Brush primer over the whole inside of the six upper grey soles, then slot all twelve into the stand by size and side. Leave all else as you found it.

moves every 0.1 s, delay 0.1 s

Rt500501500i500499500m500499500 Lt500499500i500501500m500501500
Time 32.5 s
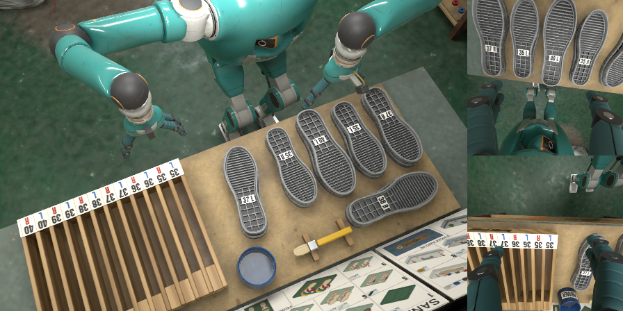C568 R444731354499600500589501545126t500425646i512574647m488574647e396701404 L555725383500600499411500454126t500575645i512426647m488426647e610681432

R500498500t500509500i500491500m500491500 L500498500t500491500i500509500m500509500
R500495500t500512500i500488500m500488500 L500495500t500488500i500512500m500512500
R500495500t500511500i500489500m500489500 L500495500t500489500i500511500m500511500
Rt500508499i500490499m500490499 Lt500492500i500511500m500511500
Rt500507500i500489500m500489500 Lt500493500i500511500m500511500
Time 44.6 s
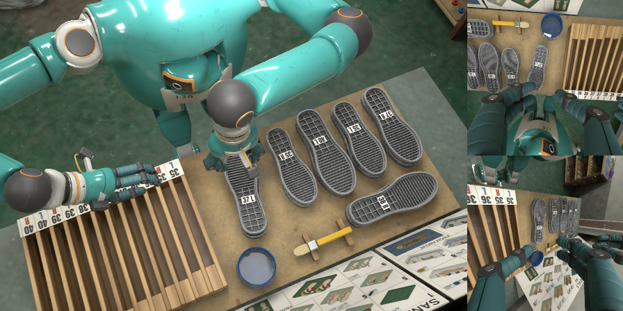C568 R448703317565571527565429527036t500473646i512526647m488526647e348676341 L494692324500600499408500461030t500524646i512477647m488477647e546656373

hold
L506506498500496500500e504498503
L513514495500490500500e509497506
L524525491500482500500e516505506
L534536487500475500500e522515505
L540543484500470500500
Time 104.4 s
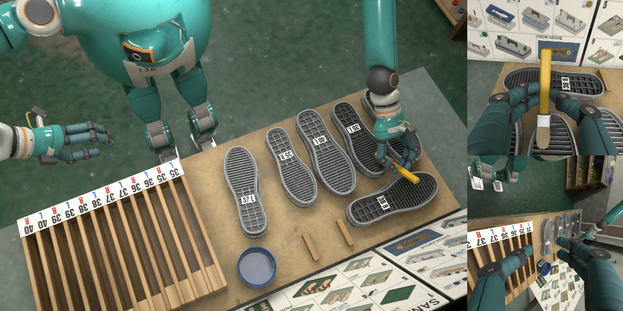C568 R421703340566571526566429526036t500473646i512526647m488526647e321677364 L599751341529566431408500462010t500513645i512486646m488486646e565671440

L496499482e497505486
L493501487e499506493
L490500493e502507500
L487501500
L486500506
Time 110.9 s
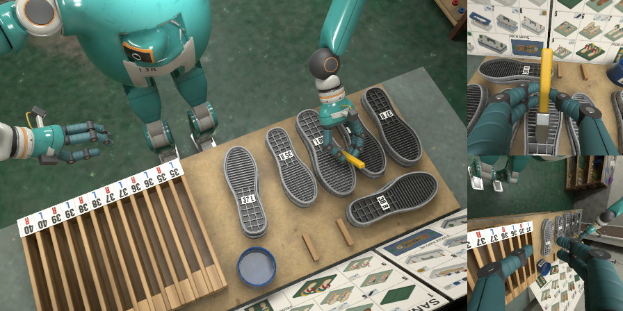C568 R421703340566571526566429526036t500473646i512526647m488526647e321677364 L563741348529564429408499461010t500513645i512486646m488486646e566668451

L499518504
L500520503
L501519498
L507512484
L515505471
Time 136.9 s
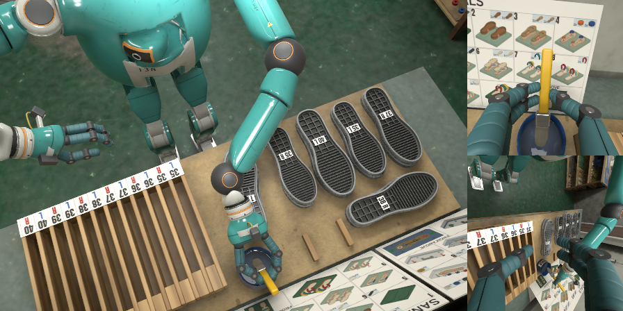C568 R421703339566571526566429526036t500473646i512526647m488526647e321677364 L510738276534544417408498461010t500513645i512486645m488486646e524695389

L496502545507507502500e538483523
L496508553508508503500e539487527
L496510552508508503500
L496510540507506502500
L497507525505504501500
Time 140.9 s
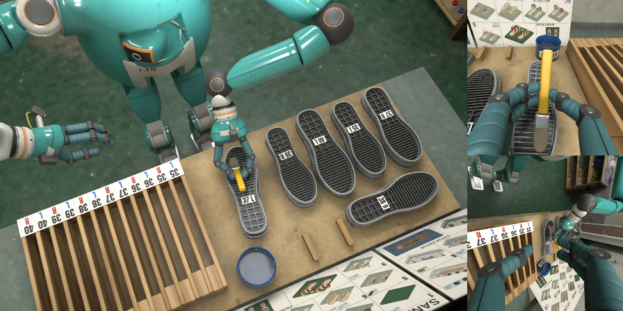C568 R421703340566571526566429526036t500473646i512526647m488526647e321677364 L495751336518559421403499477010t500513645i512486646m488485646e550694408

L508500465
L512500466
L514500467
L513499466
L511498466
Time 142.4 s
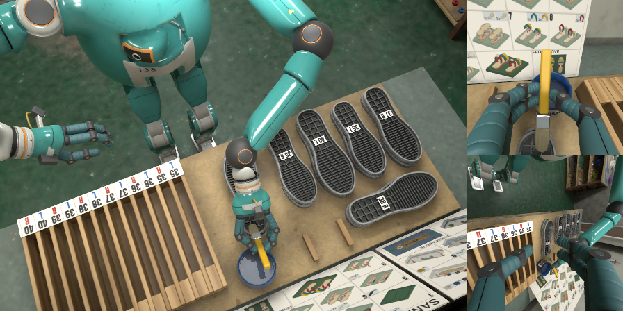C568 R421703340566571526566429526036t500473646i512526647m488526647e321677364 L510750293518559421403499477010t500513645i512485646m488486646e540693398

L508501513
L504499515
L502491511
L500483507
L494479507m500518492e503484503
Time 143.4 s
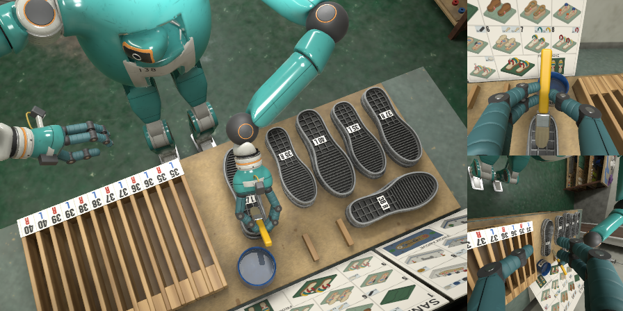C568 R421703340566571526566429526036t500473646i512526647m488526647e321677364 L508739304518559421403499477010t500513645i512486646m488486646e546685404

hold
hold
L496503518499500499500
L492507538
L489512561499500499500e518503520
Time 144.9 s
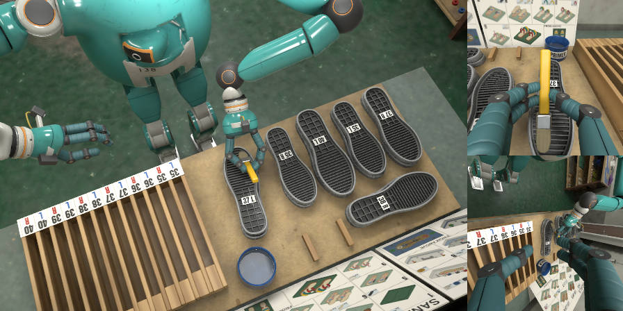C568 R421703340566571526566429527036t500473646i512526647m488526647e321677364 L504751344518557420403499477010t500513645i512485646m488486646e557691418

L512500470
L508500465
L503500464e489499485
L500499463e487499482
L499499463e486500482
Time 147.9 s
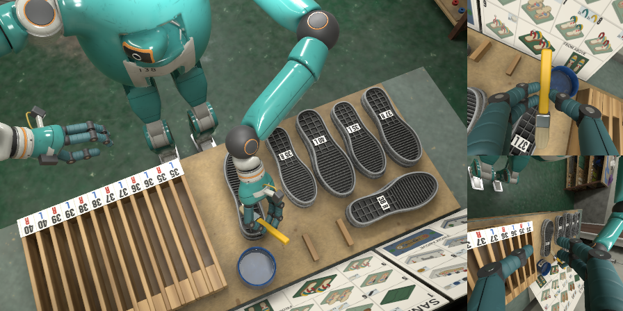C568 R421703340566571526566429526036t500473646i512526647m488526647e321677364 L515745306524582448435474429010t500513645i512486646m488486646e540687399

L519512517513464516500
L520512517514462513500
L520512517514461510500
L519512517514463508500
L517511515513466507500
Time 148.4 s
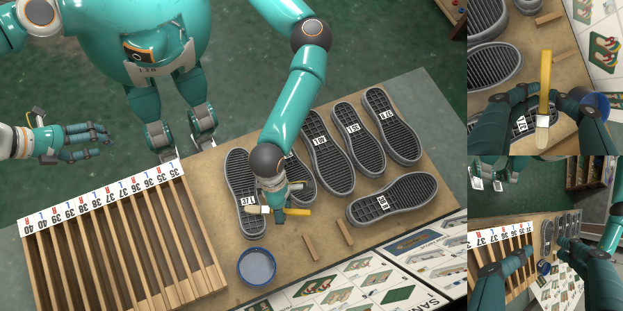C568 R421703340566571526566429526036t500473646i512526647m488526647e321677364 L525751316522596483497484401010t500513645i512486646m488486646e536690396

L513508511509475505500
L508506507506484503500
L505502503
L501501501501498500500
hold
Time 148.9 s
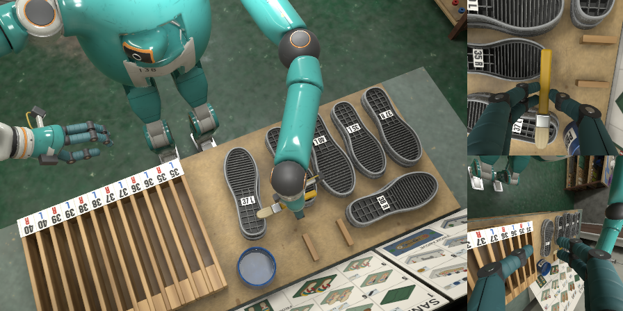C568 R421703340566571526566429526036t500473646i512526647m488526647e321677364 L531755321516599506538500407010t500513645i512486646m488486646e530693392

hold
hold
hold
B504502500
B515507500
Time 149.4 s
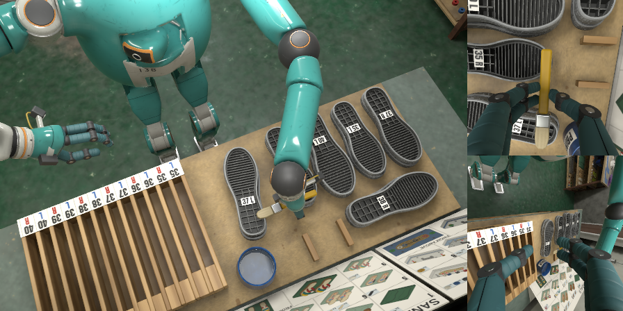C568 R421703340566571526566429526036t500473646i512526647m488526647e321677363 L531755322516599506538500407010t500513645i512486646m488486646e531693391

B529513500
B541519501
B548522501
B547522500
B540518500
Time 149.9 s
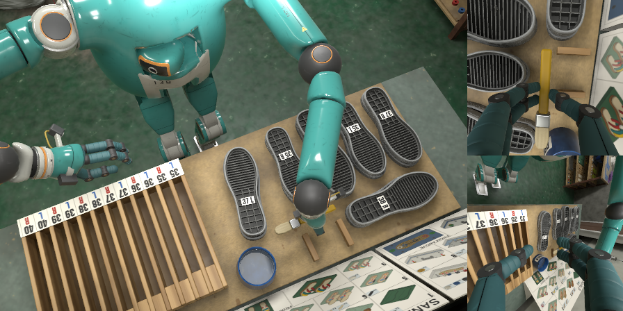C568 R434703327566571526566429526036t500473646i512526647m488526647e334677351 L544755309516599506538500407010t500513645i512486646m488486646e544693380

B527512500
B512505500
hold
hold
hold
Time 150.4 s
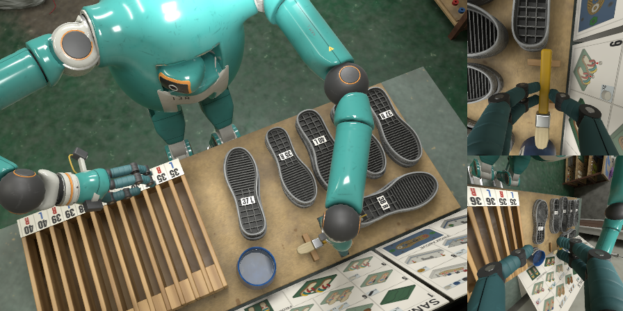C568 R444703318566571526566429527036t500473646i512526647m488526647e344677342 L554755300516599507538500407010t500513645i512486646m488486646e553693370

hold
hold
hold
hold
L500499500
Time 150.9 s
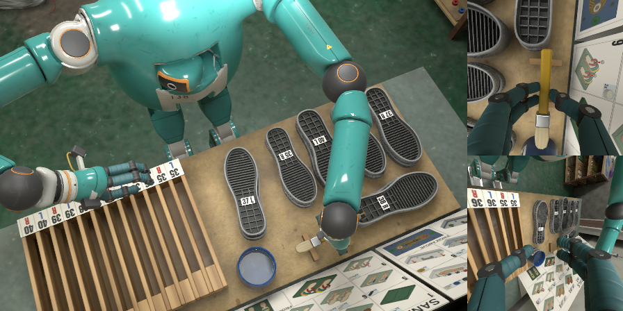C568 R444703318566571526566429527036t500473646i512526647m488526647e344677342 L554755300516599506538500407010t500513645i512486646m488486646e553693370

hold
L500501500
L500510500
L500521499
L500526499
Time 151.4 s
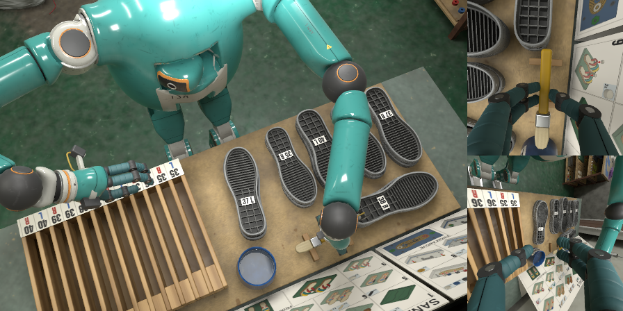C568 R444703318566571526566429527036t500473646i512526647m488526647e344677342 L554756300516599506538500407010t500513645i512486646m488486646e553694370

L500524499
L500518500
L500510500
L500504500
hold
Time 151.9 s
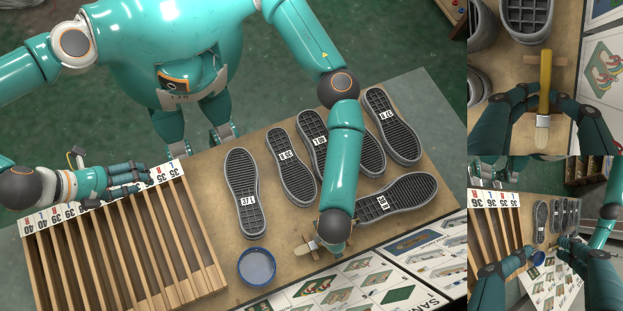C568 R444703318566571526566429527036t500473646i512526647m488526647e344677342 L554767300516599507538500407010t500513645i512486646m488486646e551699370

hold
hold
Lt500487494i500510496m500511496
Lt500499500i500501500m500501500
L500499500t500501500i500499500m500499500
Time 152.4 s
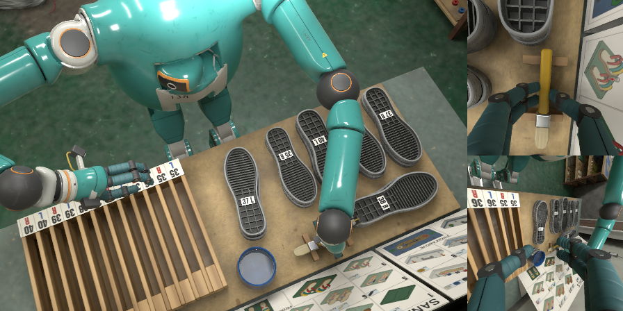C568 R444703318566571526566429527036t500473646i512526647m488526647e344677342 L554767300516599507538500407010t500513645i512485646m488485646e551699370

L500498500t500502500i500498500m500497500
L500492500t500503500i500497500m500497500
L499485500t500508500i500493500m500493500
L496475503500503500500t500517500i500484500m500485500
L491469507501509501500t500523499i500477500m500478500
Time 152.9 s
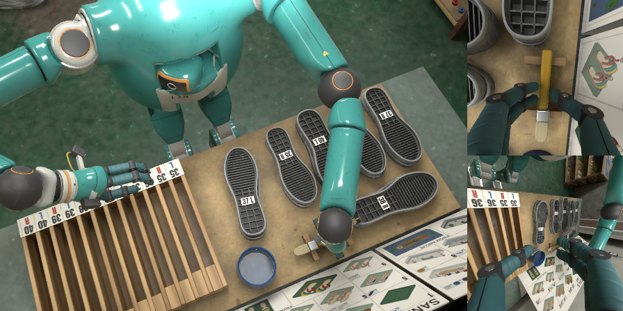C568 R444703318566571526566429527036t500473646i512526647m488526647e344677342 L554763300516598506537500407022t500520646i512480646m488480647e553696370

L480474513502520503500t500526499i500473500m500473500
L469486521503530505500t500521500i500479500m500479500
L460494527504538505500
L456497529504542506500
L454499530503543506500
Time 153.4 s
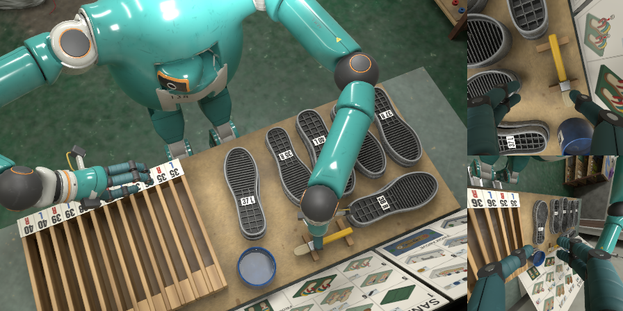C568 R444703318566571526566429527036t500473646i512526647m488526647e344677342 L541753308513599504496504400080t500549646i512451647m488452647e561691375

L454499531503544506500
L453499531502544506500
L454498530501543506500
L456499528501542505500
L460499526501539504500
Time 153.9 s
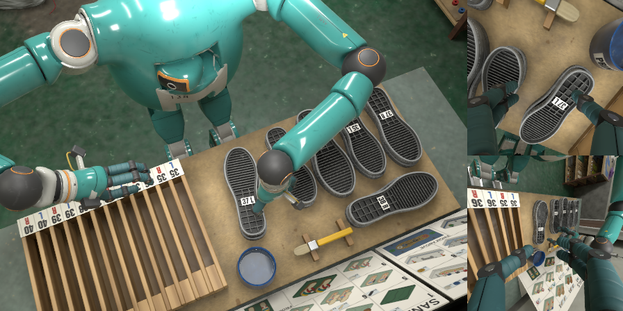C568 R444703318566571526566429527036t500473646i512526647m488526647e344677342 L515753325505600500424504436084t500551646i512450647m488450647e564691378

L470499520501529503500
L481499512501518503500
L491500505500509502500
hold
L500500500
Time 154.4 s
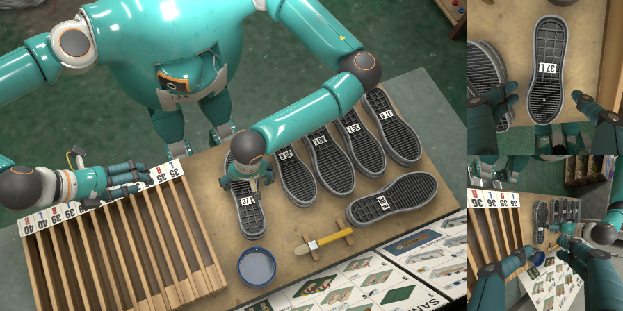C568 R444703318566571526566429527036t500473646i512526647m488526647e344677342 L501752334500600500402500478084t500551646i512450647m488450647e562693376

hold
L500501500
L500504499
L499508499500501500500
L499516498
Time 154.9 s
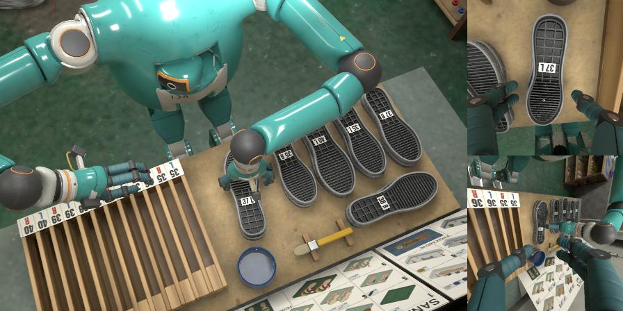C568 R444703318566571526566429527036t500473646i512526647m488526647e344677342 L501754334500600500402500478084t500551646i512450647m488450647e562693376

L499522498500502500500
L499524498
L499522499
L500517500
L500510500
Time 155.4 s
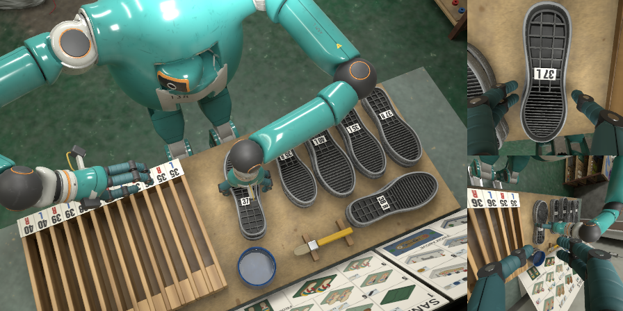C568 R444703318566571526566429527036t500473646i512526647m488526647e344677342 L500764333500600500402500480084t500551646i512450647m488450647e561699376

L500505500
hold
hold
hold
L500500500t500491500i500509500m500508500
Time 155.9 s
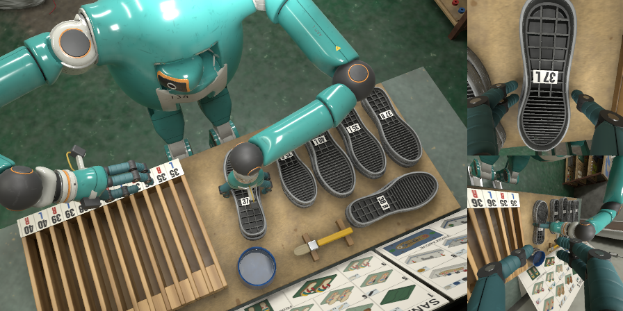C568 R444703318566571526566429527036t500473646i512526647m488526647e344677342 L501767333500600500402500480084t500551646i512450647m488450647e561701376

R501500500 Lt500487500i500512500m500512500
L500501500i500512500m500512500
Lt500505499i500512500m500501500
Lt500500499i500503500m500504500
Lt500488499i500509499m500511499
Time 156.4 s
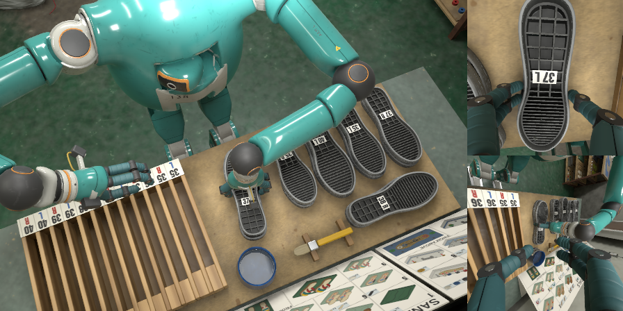C568 R444703318566571526566429527036t500473646i512526647m488526647e344677342 L501767333500600500402500480070t500545646i512459647m488456647e561701376

Lt500475497i500514498m500518498
R501501501 L500499500t500474496i500516497m500518497
R507503504 L500496500t500472494i500520496m500522496
R516506508 L500490500t500473494i500521496m500523496
R530512515 L500479500500500502500i500521496m500523496
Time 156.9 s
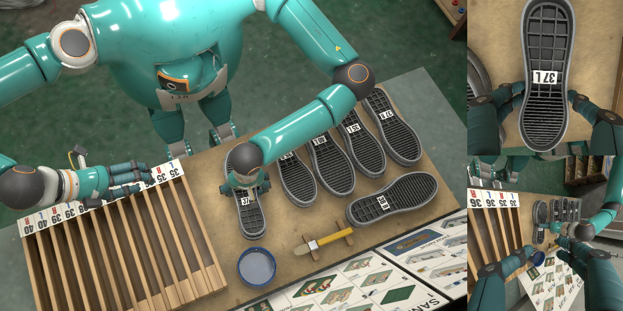C568 R446704319566571526566429526036t500473646i512526647m488526647e345678340 L500766333500600500402500480064t500542645i512461646m488460646e561700376

R543517522 L501470500499499505500
R550520527 L501465499496497513500
R552522527e534513472 L501463498494495521500
R548524524500499500500e536512474 L502463498493493527500
R541524520 L501463499491492530500
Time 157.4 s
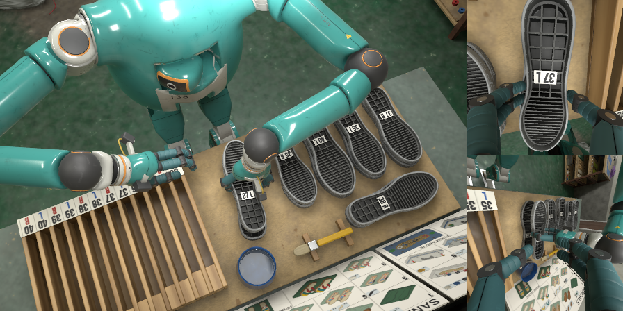C568 R470714331565571527566429527036t500473646i512526647m488526647e361686326 L500749332477597492406476476062t500541645i512463646m488461647e573697386

R528520513 L501465499491492531500
R516514507 L501468498491493529500
R506508503 L501477498493495521500e516510528
L500486499496497513500
L499493499499498507500
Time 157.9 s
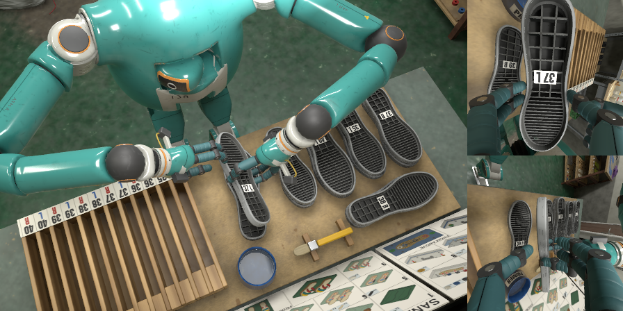C568 R481722337565571527565429527036t500473646i512526647m488526647e369690322 L500732331437574474432432473062t500541645i512463646m488461647e584702403

hold
hold
hold
hold
hold
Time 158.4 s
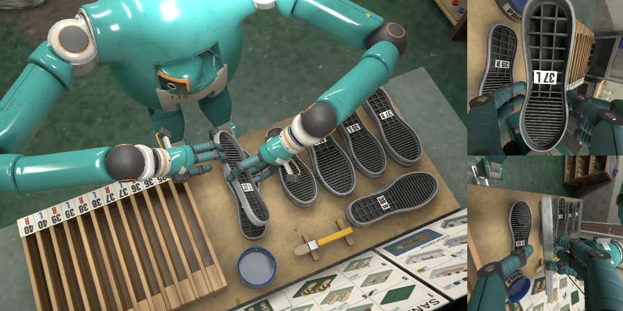C568 R481722337565571527565429527036t500473646i512526647m488526647e369690322 L499731331435571473435429472062t500541645i512463646m488461647e584703404

Rt500503499i500498499m500498499
R501500500501499501500t500510497i500493498m500493498
R503501501502499501500t500504499i500497499m500497499
R505502502502498501500t500510497i500492498m500492498
R508506504t500500501i500500501m500500501
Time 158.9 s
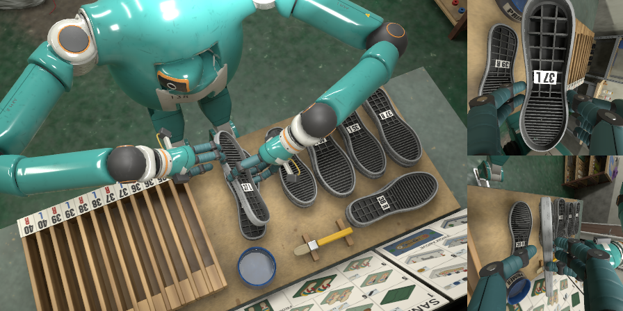C568 R482723337564571529566430527026t500479644i512522645m488522645e371690321 L499731331435571473435430472062t500541645i512463646m488461647e584703404

R511510505t500496501i500502501m500502501
R509510504t500494502
R506507503
hold
hold
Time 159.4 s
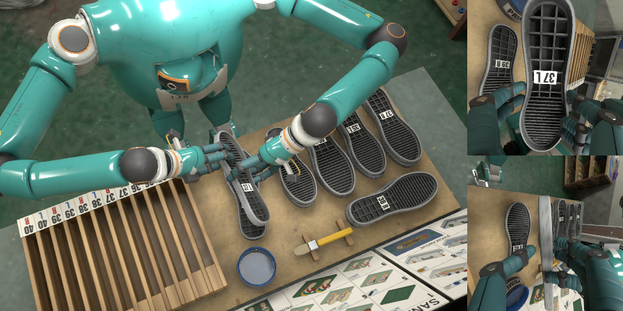C568 R486727339563571530566430527029t500476645i512523646m488523646e375693319 L499731331435571473435430472062t500541645i512463646m488461647e584703403

hold
R500500500t500504500i500496500m500496500
R501501500
Rt500504500
Rt500504500i500496500m500496500
